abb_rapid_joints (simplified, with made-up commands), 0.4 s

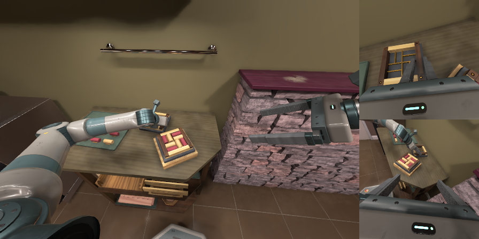R joints 56 52 -18 138 -83 86 7, 475 -167 1097, 35 68 -65, 92 -39 8, 128. L joints 58 52 -69 123 -151 78 69, 669 258 848, 71 -1 -70, 0 -100 1, 28. Torso joints 634. Base. Camera 137 20 1367, 73 18 -66, 24 -97 0
T_ROB_R: MoveAbsJ [56.5,51.7,-18.2,137.5,-83.3,85.8,6.9], v10, fine, tool0;
T_ROB_R: g_MoveTo 128.0;
T_ROB_L: MoveAbsJ [58.2,51.7,-69.1,123.3,-150.6,78.0,69.0], v10, fine, tool0;
T_ROB_L: g_MoveTo 28.2;
Set_torso [633.7];
Set_base [0.0,0.0,0.0];

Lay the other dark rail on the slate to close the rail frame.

T_ROB_L: MoveAbsJ [59.5,51.9,-68.4,124.0,-148.8,79.3,68.6], v30, fine, tool0;
